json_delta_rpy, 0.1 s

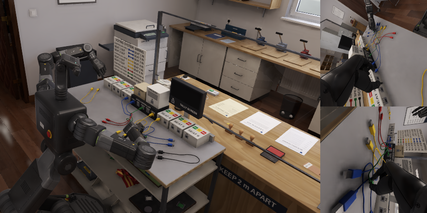R 461 -177 880, 67 -22 -71, 30 95 0, 0, tips 12 35 124, 17 56 126, 6 45 63, -10 42 56, -22 42 51. L 507 401 1073, 34 0 -94, 0 100 0, 20, tips 15 -22 125, 15 -71 125, 6 -43 74, -10 -40 66, -21 -39 60. Base. Camera -513 -1277 1941, 62 62 -49, 74 -67 9

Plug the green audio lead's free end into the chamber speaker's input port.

{"right": {"position": {"x": -3.2, "y": 0.7, "z": 9.7}, "thumb": {"thumb_x": -0.5, "thumb_y": -4.5, "thumb_z": 2.0}, "index": {"index_x": -0.6, "index_y": 4.5, "index_z": 2.1}}, "left": {"position": {"x": -0.4, "y": 0.1, "z": 0.2}}}
